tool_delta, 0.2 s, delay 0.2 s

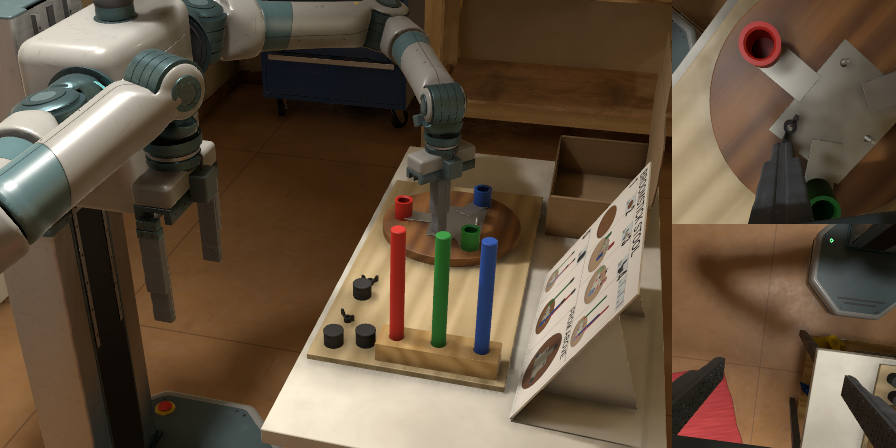R -196 614 936, 0 100 0, 30 0 95, 128. L 185 882 1522, 1 100 0, 85 0 53, 0. Base. Camera 944, -1 50 87, 100 2 0

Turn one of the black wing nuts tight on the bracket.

R501500500 L549498500500500500500 B500500500
